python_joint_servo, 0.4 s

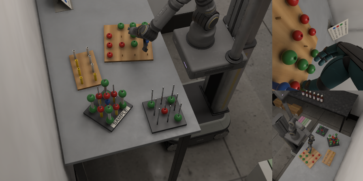R joints -24 12 -16 132 -61 55 83, 369 -95 105, -39 -43 -82, 75 -66 -1, 47, tips 13 9 105, 18 69 106, 3 69 105. Torso joints 575. Base. Camera 718 1083 1484, -15 -52 -84, -96 27 1
arm.servo_j([-0.420, 0.213, -0.273, 2.297, -1.068, 0.954, 1.455])
arm.gripper.move(0.047)
arm.move_thumb(0.013, 0.009, 0.105)
arm.move_index(0.018, 0.069, 0.106)
arm.move_middle(0.003, 0.069, 0.105)
torso.move(0.575)
base.move(0.000, 0.000, 0.000)

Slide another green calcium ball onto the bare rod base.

arm.servo_j([-0.285, 0.394, -0.360, 2.188, -1.077, 0.843, 1.470])
arm.gripper.move(0.048)
